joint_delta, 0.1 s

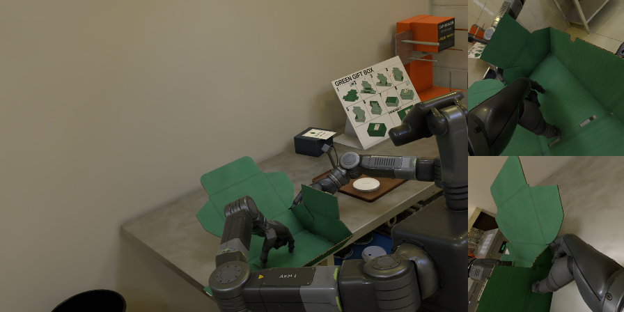R joints 84 34 -75 61 131 -53 30, 641 -77 62, -35 89 -29, 89 23 -39, 55, tips 14 0 125, 15 96 125, 6 44 75, -10 40 66, -22 39 60. L joints 89 36 -77 82 105 -65 -55, 568 96 16, 15 0 -99, 4 100 0, 59, tips 15 3 125, 15 -97 125, 6 -44 74, -10 -40 66, -21 -39 59. Torso joints 181. Base. Camera -532 926 914, 77 -51 -38, -60 -79 -14

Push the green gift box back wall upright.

R486538506572508547507501t501499500i500499500m500500500r500500500l500500501 L490501498498501505494485t505493501i500501501m500500500r500500499l500500500 B500500500
